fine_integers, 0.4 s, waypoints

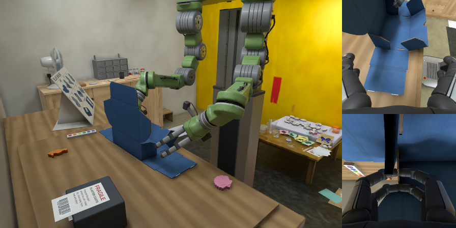R 593 -84 72, 70 7 -71, -11 99 0, 0, tips 19 -7 130, 18 6 130, -18 5 129, -18 -5 129. L 498 199 88, 14 -73 -67, -98 -18 0, 126, tips 18 96 130, 18 -96 133, -18 -96 133, -18 96 133. Base. Camera 946 735 442, -58 -74 -34, -78 62 -2
59324,-8372,7180,-1241,23525,518,0,1860,-744,13031,1842,630,13035,-1842,507,12941,-1842,-511,12909,49822,19919,8794,19032,-15806,8496,12610,1837,9593,13019,1842,-9644,13289,-1842,-9619,13288,-1842,9632,13285,0,0,0

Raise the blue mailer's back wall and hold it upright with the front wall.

59264,-8385,6456,-1248,23585,503,0,1857,779,11889,1842,-1871,10935,-1842,-1594,11141,-1842,1587,11204,49865,19615,8336,18989,-15648,8700,12610,1837,10110,12657,1842,-10218,12861,-1842,-10201,12856,-1842,10190,12907,-1,-3,-4
